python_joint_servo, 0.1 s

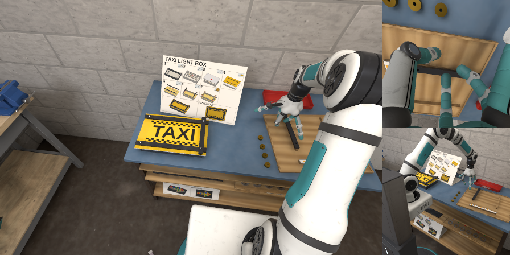R joints 14 35 93 0 52 23, 617 -142 116, -1 0 -100, 80 -60 -1, 36, tips 0 -26 147, 112 -36 130, 15 21 146, -16 21 146, -113 -37 129. Torso joints 718. Base. Head 8 53. Camera 16 196 796, 59 8 -80, 14 -99 0
arm.servo_j([0.251, 0.616, 1.630, 0.002, 0.903, 0.397])
arm.gripper.move(0.036)
arm.move_thumb(0.000, -0.026, 0.147)
arm.move_index(0.112, -0.036, 0.130)
arm.move_middle(0.015, 0.021, 0.146)
arm.move_ring(-0.016, 0.021, 0.146)
arm.move_little(-0.113, -0.037, 0.129)
torso.move(0.718)
base.move(0.000, 0.000, 0.000)
head.move(0.140, 0.926)

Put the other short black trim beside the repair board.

arm.servo_j([0.177, 0.563, 1.708, -0.002, 0.879, 0.186])
arm.move_little(-0.112, -0.037, 0.129)
head.move(0.138, 0.926)
